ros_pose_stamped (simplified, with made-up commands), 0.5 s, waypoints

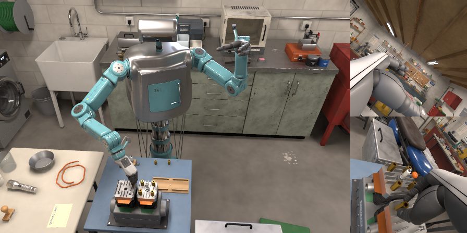R 557 -320 989, 0 0 -100, 94 35 0, 8, tips 16 30 124, 16 63 126, 7 45 70. L 512 152 1552, 27 -96 5, -92 -28 -27, 96, tips 15 12 123, 21 -106 124, 4 -106 125. Base. Camera 1383 -418 2015, -73 28 -62, 36 93 0
right_pose: {position: {x: 0.5574, y: -0.3205, z: 0.9887}, orientation: {x: 0.569, y: 0.822, z: -0.002, w: 0.000}}
right_gripper: {position: 0.0080}
right_thumb: {thumb_x: 0.0156, thumb_y: 0.0305, thumb_z: 0.1243}
right_index: {index_x: 0.0163, index_y: 0.0625, index_z: 0.1255}
right_middle: {middle_x: 0.0066, middle_y: 0.0445, middle_z: 0.0699}
left_pose: {position: {x: 0.5119, y: 0.1515, z: 1.5521}, orientation: {x: 0.488, y: -0.485, z: 0.632, w: 0.356}}
left_gripper: {position: 0.0960}
left_thumb: {thumb_x: 0.0151, thumb_y: 0.0119, thumb_z: 0.1231}
left_index: {index_x: 0.0212, index_y: -0.1056, index_z: 0.1243}
left_middle: {middle_x: 0.0041, middle_y: -0.1061, middle_z: 0.1253}
base: {forward: 0.0000, left: 0.0000, turn_left: 0.000}

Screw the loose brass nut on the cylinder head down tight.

right_pose: {position: {x: 0.5576, y: -0.3206, z: 0.9894}, orientation: {x: 0.570, y: 0.822, z: -0.002, w: 0.000}}
right_gripper: {position: 0.0003}
right_thumb: {thumb_x: 0.0072, thumb_y: 0.0424, thumb_z: 0.1235}
right_index: {index_x: 0.0247, index_y: 0.0508, index_z: 0.1238}
right_middle: {middle_x: 0.0066, middle_y: 0.0444, middle_z: 0.0693}
left_pose: {position: {x: 0.5115, y: 0.1512, z: 1.5523}, orientation: {x: 0.488, y: -0.485, z: 0.633, w: 0.356}}
base: {forward: -0.0003, left: 0.0004, turn_left: 0.000}
